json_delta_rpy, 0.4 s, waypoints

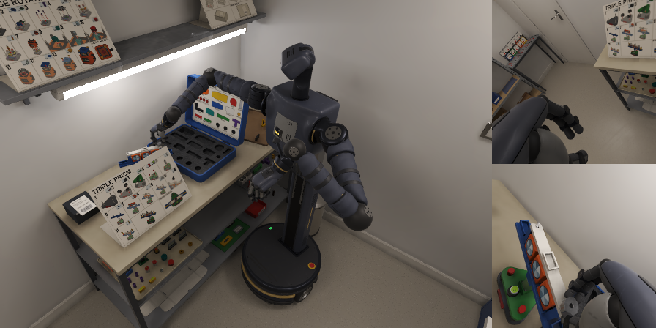R 475 -552 210, 1 1 -100, 47 -88 0, 18, tips 15 31 123, 24 63 125, 7 64 125, -10 42 56, -22 41 51. L 437 202 389, 0 0 -100, -94 34 1, 21, tips 15 -29 125, 24 -65 125, 7 -65 125, -10 -41 66, -21 -39 60. Base. Camera 995 766 1192, -50 -58 -64, -77 64 2

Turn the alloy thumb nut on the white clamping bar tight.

{"right": {"position": {"x": 2.2, "y": -0.4, "z": 0.1}, "rotation": {"roll": -0.5, "pitch": 0.5, "yaw": -46.3}, "grip": 0.03, "thumb": {"thumb_x": 2.0, "thumb_y": 11.0, "thumb_z": -3.5}, "index": {"index_x": -1.2, "index_y": -5.5, "index_z": -1.5}, "middle": {"middle_x": -0.2, "middle_y": -6.1, "middle_z": -2.5}, "ring": {"ring_x": -0.2, "ring_y": -0.1, "ring_z": -0.3}, "little": {"little_x": 0.7, "little_y": -0.8, "little_z": 0.7}}, "left": {"position": {"x": 0.8, "y": 0.4, "z": 0.3}, "rotation": {"roll": -0.1, "pitch": 0.0, "yaw": 0.0}, "thumb": {"thumb_x": -0.1, "thumb_y": 0.5, "thumb_z": 0.2}, "index": {"index_x": 0.1, "index_y": -0.4, "index_z": 0.4}, "middle": {"middle_x": 0.0, "middle_y": 0.1, "middle_z": -0.1}, "little": {"little_x": -0.6, "little_y": -0.1, "little_z": -0.5}}, "base": {"forward": -0.1, "left": 0.0, "turn_left": 0.0}}
